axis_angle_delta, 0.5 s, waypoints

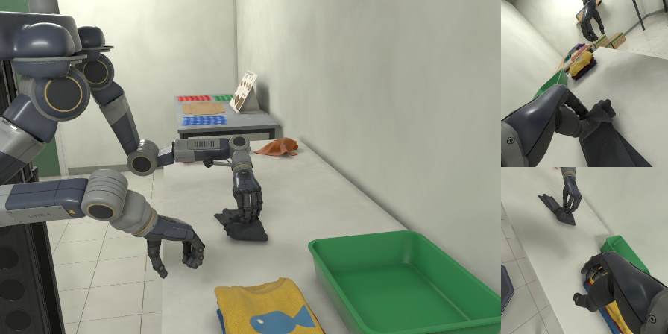R 280 -282 917, 8 5 -100, 85 53 9, 41, tips 15 19 124, 21 75 125, 4 75 125, -12 76 122, -27 78 110. L 473 47 856, 0 -32 -95, 3 95 -32, 3, tips 14 -34 125, 17 -51 126, 4 -52 126, -13 -49 123, -28 -48 109. Base. Camera 300 -1071 1377, 17 94 -31, 98 -18 -1

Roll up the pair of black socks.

right position: 0.0 0.0 0.0; gripper: 4.2; thumb: 0.0 0.0 0.0; middle: 0.0 0.0 0.0; ring: 0.0 0.0 0.0; little: 0.0 0.0 0.0
left position: 0.6 2.4 -1.6; rotation: -0.65 -0.05 0.76 16.5; gripper: 0.0; thumb: 0.4 -2.5 -1.0; index: 0.2 1.4 -0.6; middle: 0.0 0.7 -0.4; ring: 0.0 0.0 -0.1; little: 0.0 0.0 0.0
base: 0.0 0.0 0.0
